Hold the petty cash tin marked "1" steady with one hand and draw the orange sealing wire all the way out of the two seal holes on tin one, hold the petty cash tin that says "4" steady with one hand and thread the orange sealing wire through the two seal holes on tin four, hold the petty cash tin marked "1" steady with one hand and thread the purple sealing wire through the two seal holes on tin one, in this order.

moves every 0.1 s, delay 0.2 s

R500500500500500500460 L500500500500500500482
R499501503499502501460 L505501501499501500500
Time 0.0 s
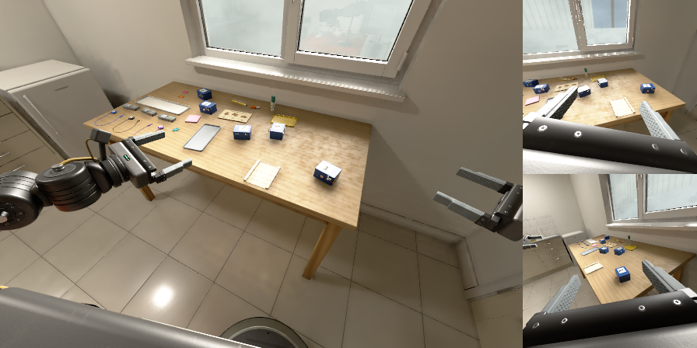C546 R606582321443513581582495557110e639610216 L444578351564516575571526434110e345574266

R497502509496504503460 L511502504498501501500
R496504513495506504460 L514503506498501502500
R496505515495506504460 L516504507498501502500
R495504514495507505460 L517504506497501502500
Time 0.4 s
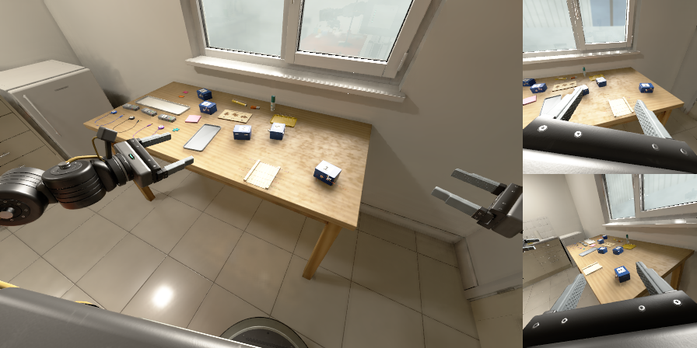C546 R606582324446514583584500554083e639611217 L447578352565518574570526433092e345571269

R495503513494507505463 L516503505497501502500
R495505515493507505500 L519504506497502502500e518525528
R493508524490511507500 L529507510495503503500e532534544
R489511533487516511500 L540509514494503504500
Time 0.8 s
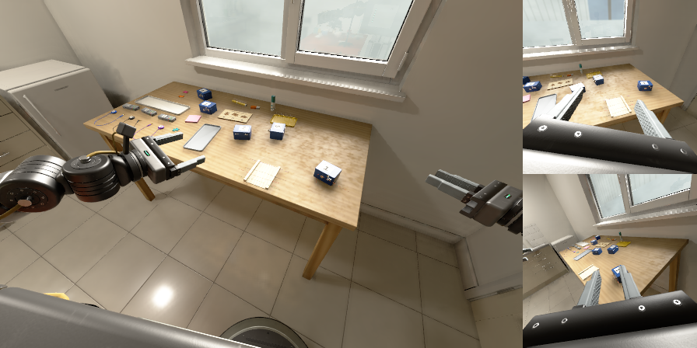C546 R604584330454518587589510545026e638611222 L454580354565522573568525431092e350577279

R487514540484519513500 L547510518493503505500
R486515542483520514500 L551511518492504506500
R485515542482521514500 L553510518491504507500
R485515541482521514500e491475565 L553510517491504506500
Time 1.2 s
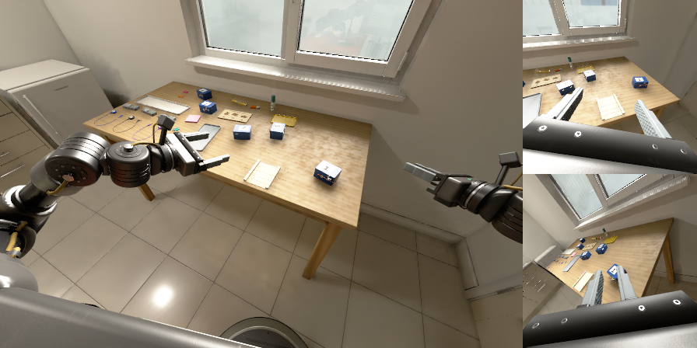C546 R599589344471529591593531520024e637610236 L471584360567532567563523426092e366589300

R484515541481521514500e493462565 L553511518492504506500
R484515541481521515500e492454563 L552512518492504506500
R484516540481521514500e487451561 L552511517491504506500
R484518538481521514500e479452557 L553511517491504506500e554485528
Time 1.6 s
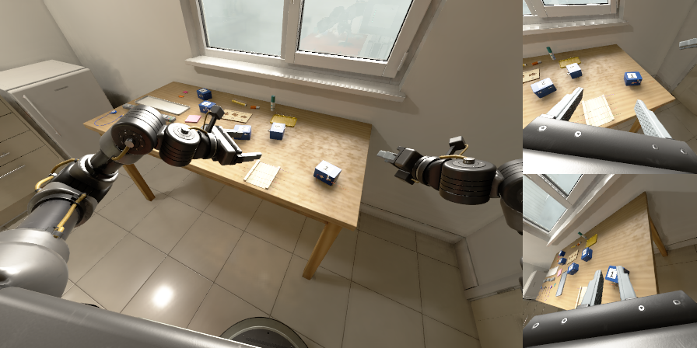C546 R592596362489549587584551482024e634601263 L494589368567546558557519420092e391587323

R485521537481521514500e473455553 L553511517492504506500e553483522
R485524534481521514500e469458547 L552511518492504505500e551481518
R485528531481522514500e465462541 L552512517491504505500e553481515
R486532528482521514500e464467535 L550512518492504505500
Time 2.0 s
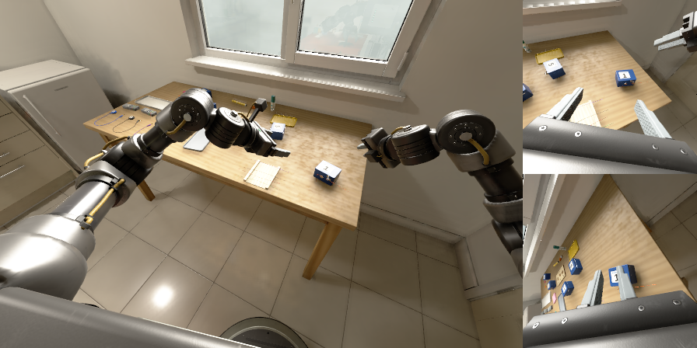C546 R586604379501569572561557444024e626582287 L517594375565559547550513414092e415581335

R490524519487515510500e471479524 L550515517492504505500
R497510507e487491510 L549518516492504505500
R499502500 L547524515492504506500
R501500498500500501500 L543530513492503506500
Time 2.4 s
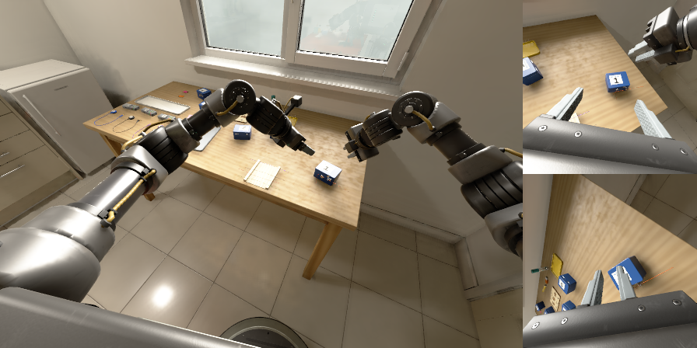C546 R582615389505583555535550421024e613568301 L539600382563570535544506410092e439573339

L529524510494502503500
L511511506
hold
R497499500
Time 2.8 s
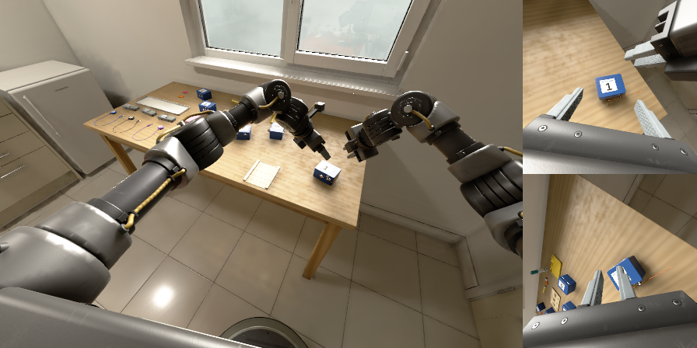C546 R582615388504584555534550420024e611568302 L553610387559577525539500408092e461566337

hold
R501500500
hold
R501500500 L500500500
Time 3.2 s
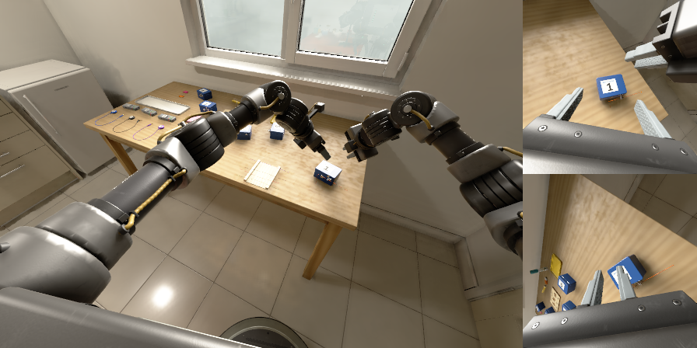C546 R582615389504584555534550421024e612568302 L554610387559577525539500408092e463566337

L500500500
hold
hold
B500500501
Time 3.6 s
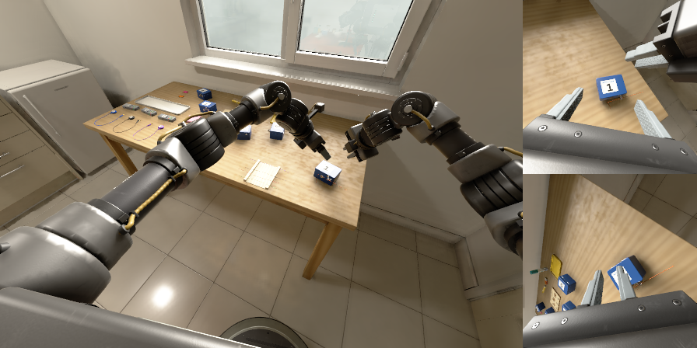C546 R582615389504584555534550421024e612568302 L554610387559577525539500408092e463566337

B503500505
B507500512
R500500501 B511500521
R499501502 B515500529
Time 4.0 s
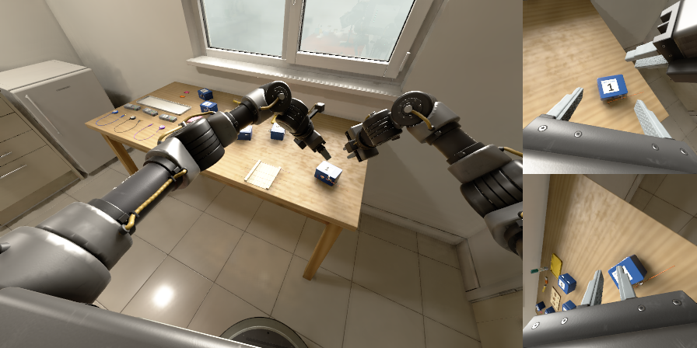C546 R582615389504584555534550421024e612568301 L554610388559577525539500408092e463566337

L498501501 B519501535
R498500501 B522501542
B526501548
L499500501 B530501554
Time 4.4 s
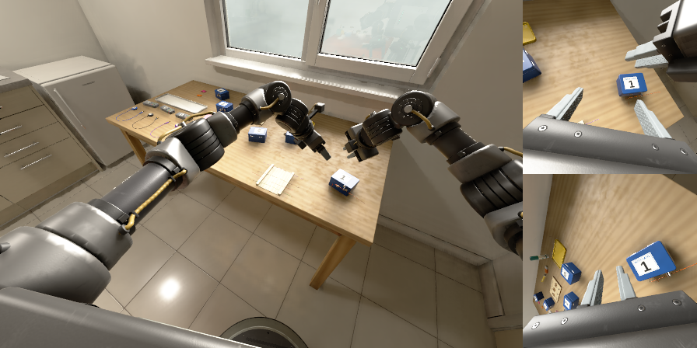C546 R582615389504584555534550421024e613568299 L554610387559577525539500408092e464566336

R499500501 L499500501 B533502562
B535502567
B538503570
L498499500 B540503573
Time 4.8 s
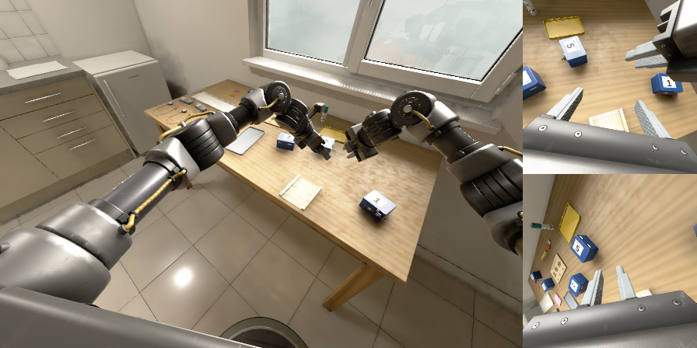C546 R581615389504584555534550421024e613568297 L553610387559577525539500408092e464566336

B541503576
R499500500 B542503578
B544503581
B544504582
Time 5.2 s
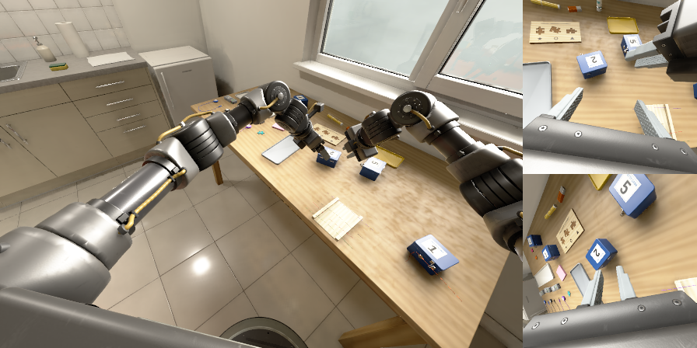C546 R581615389504584555534550420024e613568296 L553610387559577525539500408092e465566336

B544504582
B544504580
B543503577
R500499499 B542503578
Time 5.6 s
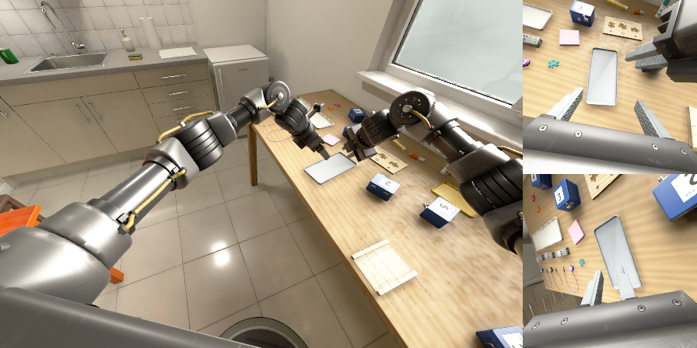C546 R581615389504584555534550420024e613568296 L553610387559577525539500408092e465566335

B540503576
B539503573
B537503568
B534503562
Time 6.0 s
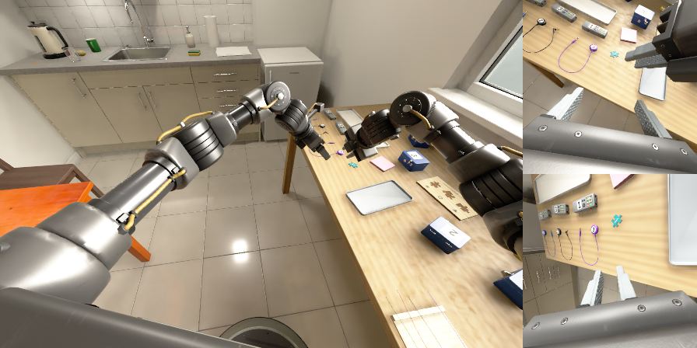C546 R581615389504584555534550420024e613568296 L553610387559577525539500408092e465566335

B531502556
R501498498 L501499498 B528502550
B524502545
R500499499 B521502538
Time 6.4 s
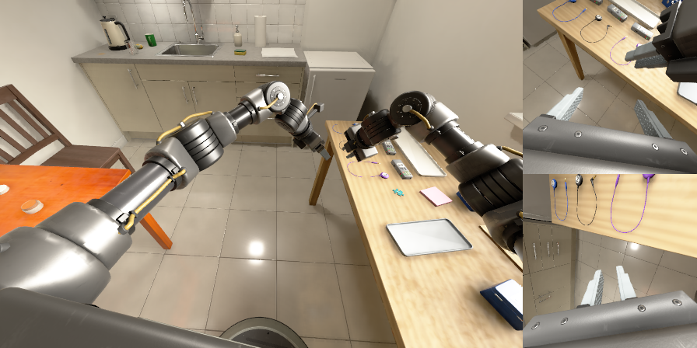C546 R581615389504584554534550420024e613568298 L553610387559577525539500408092e464566336

B517501531
R501499499 L501499499 B513501524
R502499498 B509501518
R502499498 L502498498 B505501511
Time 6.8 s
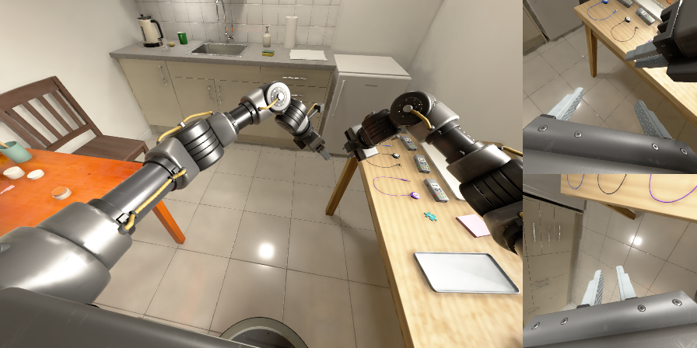C546 R582615389505584554534550420024e612568300 L554610387559577525539499408092e463566336

B503501503
B507501495
B516501485
B526500473
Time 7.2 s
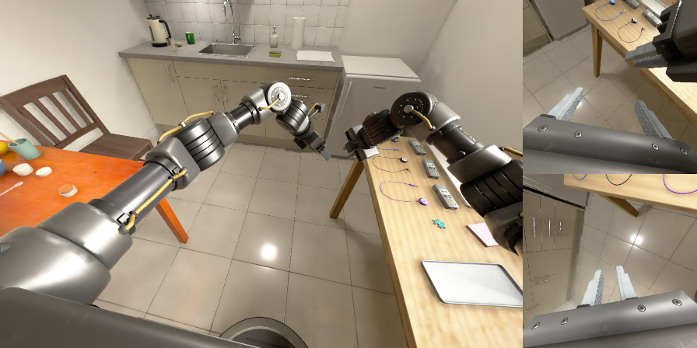C546 R582615389504584555534550421024e612568302 L554610387559576525539500408092e463566337

R502503502 L502503503 B535500461
L504503501 B542499451
R503501500500501500500 B549498443
B555497438
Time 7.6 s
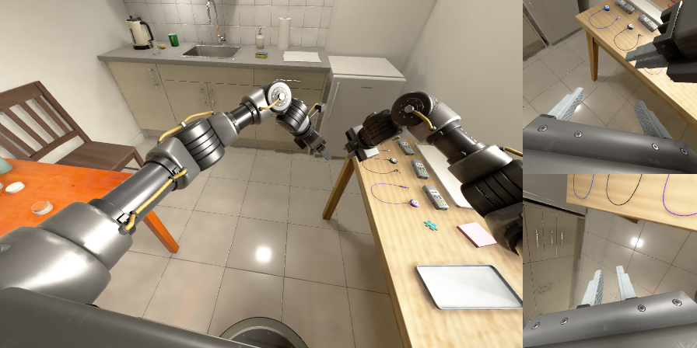C546 R582615388505584555534550421024e611568301 L554610387559576525539500408092e461566334

R501500500 B560496435
L501501501 B563495432
B566495431
B567495431
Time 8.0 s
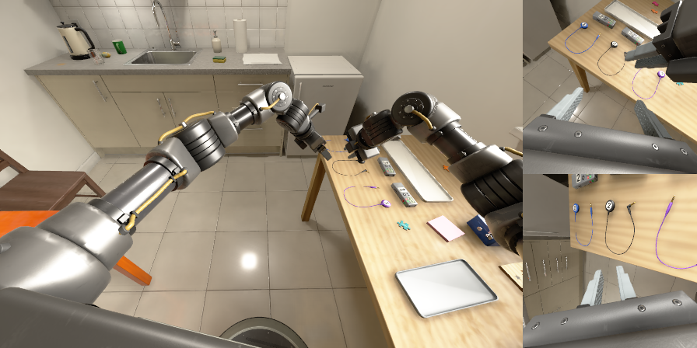C546 R583615388505584555534550420024e610568301 L555610387559576525539500408092e460566332

B564495434
B563495436
B560495440
B555496447
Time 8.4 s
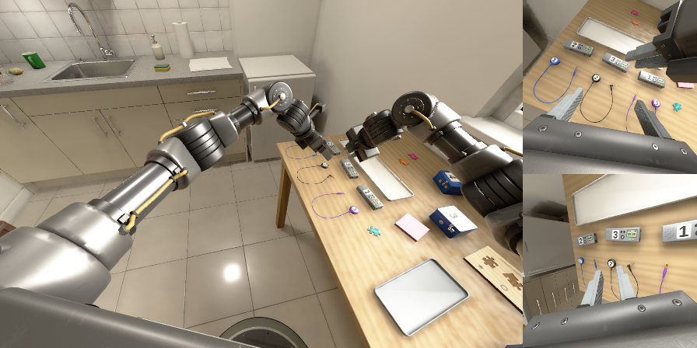C546 R583615388505584555534550420024e610568301 L555610387559577525539500408092e460566332

B549496454
L498499499 B542497461
R498498498 B534497469
L498498499 B525498479
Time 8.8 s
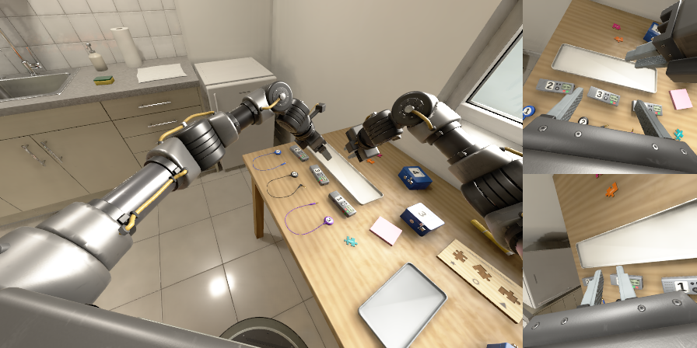C546 R583615388505584554533550420024e610568301 L555611387559577525539500408092e460566333

B516498488
R497497499 L497498499 B508498495
B501498497
B499498492
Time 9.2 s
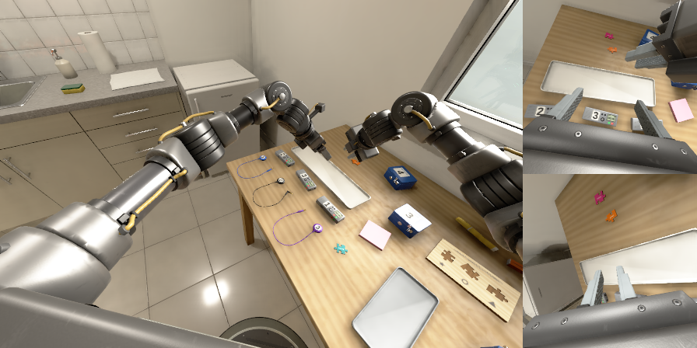C546 R582615388505584554533550420024e611568301 L554610387559577525539500408092e462566336

B500498484
B501498477
R503502500 L503501500 B501498473
B501498469
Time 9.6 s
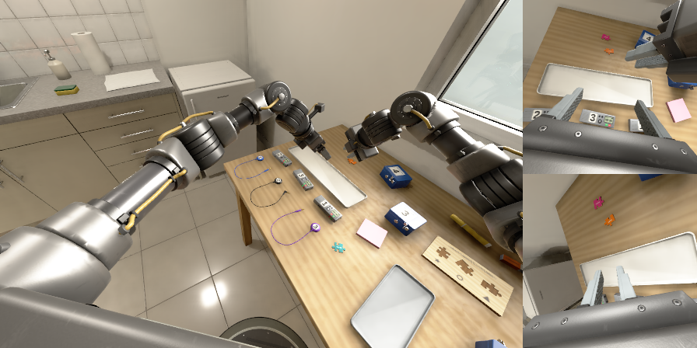C546 R582615389505584555534550420024e611568303 L554610387559576525539500408092e462566337

B502498464
B502498459
R501500500 L501500500 B502498454
R502500500 B502498449
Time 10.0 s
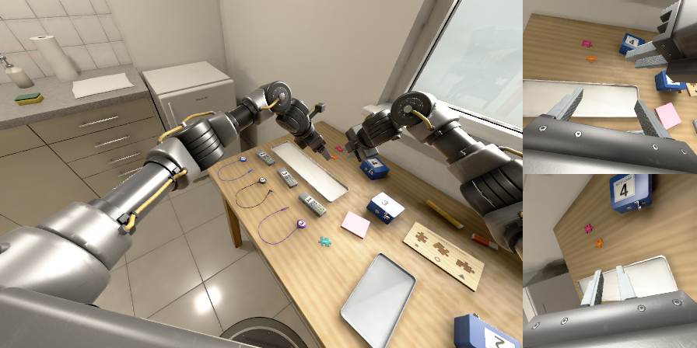C546 R582615389505584555534550420024e611568304 L554610387559576525539500408092e461566336

B502498445
L501499499 B502498442
B502498437
R500500499 B502498432
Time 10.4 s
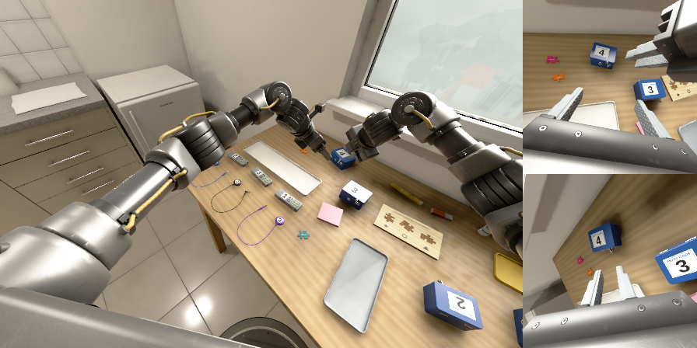C546 R582615388505584555534550420024e610568304 L554610387559577525539500408092e460566336

B502498429
L501500499 B503498427
B503498423
B502498422
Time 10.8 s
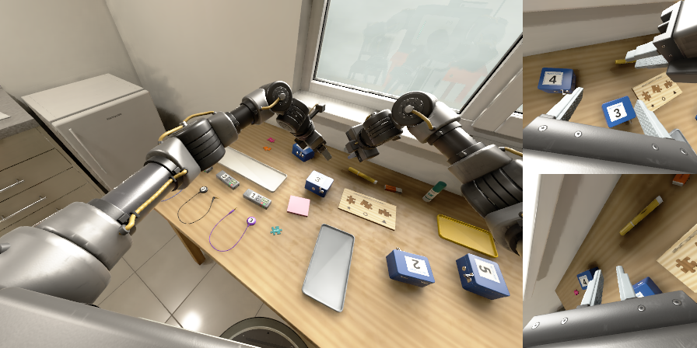C546 R583615388505584555534550420024e610568305 L554610387559577525539500408092e459566335

B501498420
R500499499 L500499499 B501497418
R501499499 B502497415
B502497414
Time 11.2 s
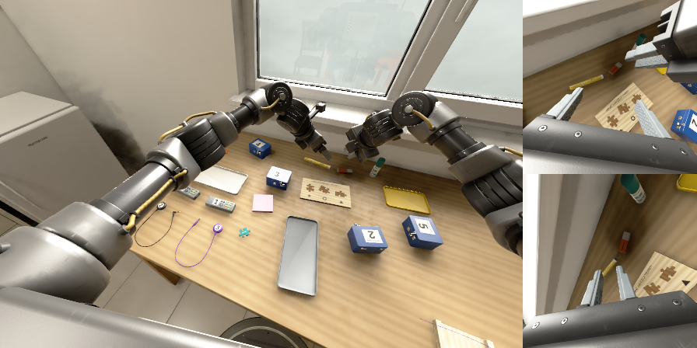C546 R583615388505584555534550420024e610568305 L555610387559577525539500408092e459566335

B502497416
B502497416
B503497415
R499499499 B503497416
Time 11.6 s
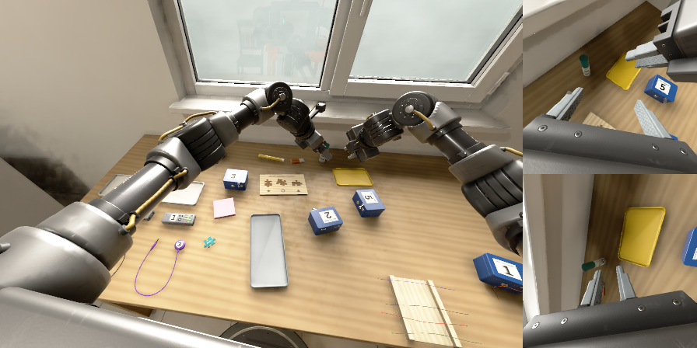C546 R583615388505584555533550420024e609568305 L555610387559577525539500408092e459566335

B503497419
B502497420
B502496423
B503496424
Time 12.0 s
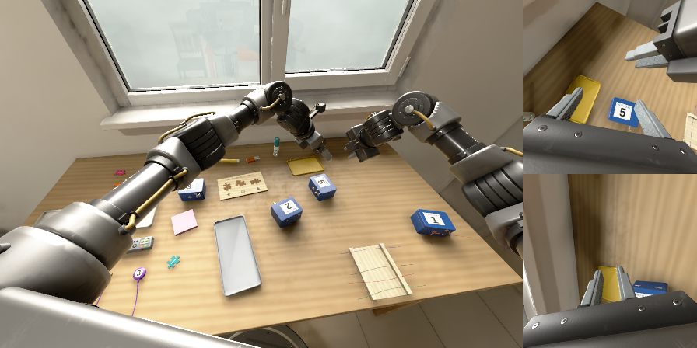C546 R583615388505584555533550420024e610568305 L555610387559577525539500408092e459566335

B503496427
B503496433
B503496435
B502496439
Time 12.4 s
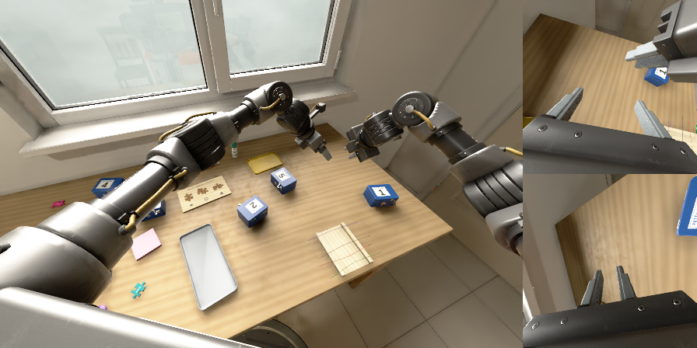C546 R583615388505584555533550420024e610568304 L555610387559577525539500408092e460566335

R499499500 B502496443
B503496445
B503496451
L499500501 B502496457
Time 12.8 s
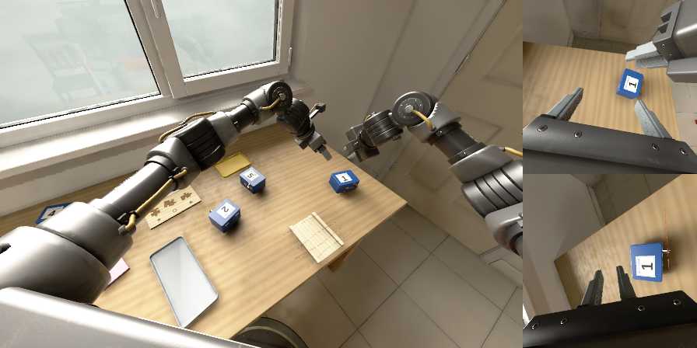C546 R583615388505584555534550420024e611568304 L555610387559577525539500408092e461566336

R498500500 B502496463
B501496467
B501496473
R499500500 L499500500 B501496478
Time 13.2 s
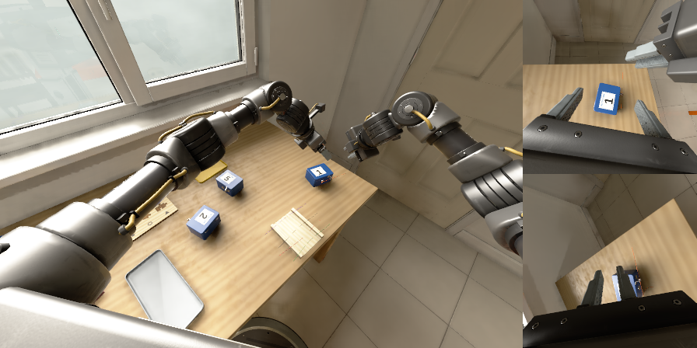C546 R582615388505584555533550420024e611568303 L554610387559577525539500408092e462566336

B500496484
R498500501500499500500 L498500501 B499496490
L497499500
hold
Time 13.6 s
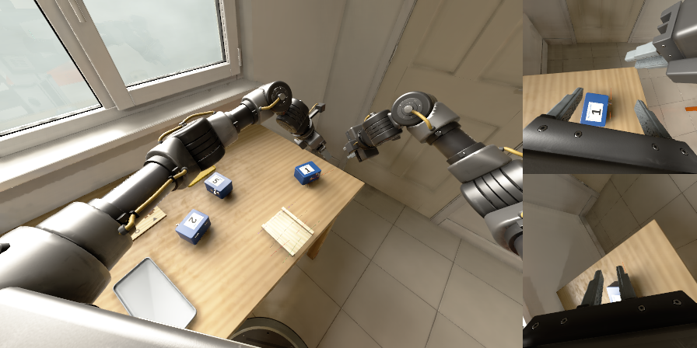C546 R582615388505584555534550420024e611568302 L554610387559577525539500408092e462566336

hold
hold
R488514504500498500500e495500503 L489514501500498500500 B500500500
R477528507500496500500e489507505 L477528503500496500500
